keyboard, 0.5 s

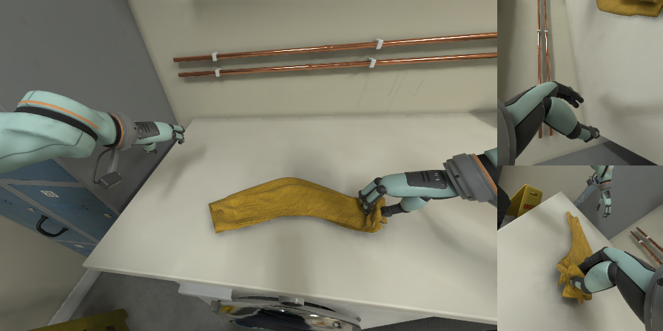R 215 296 174, -13 99 7, -88 -14 44, 0, tips 15 35 104, 17 49 105, 5 46 104. L -225 225 342, -31 76 57, -84 7 -54, 52, tips 13 -7 105, 18 -72 106, 3 -71 105. Base. Head 15 24. Camera 330, -6 67 74, 100 8 0

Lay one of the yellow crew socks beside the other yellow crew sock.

R> a2 r4 w3 k4 l8
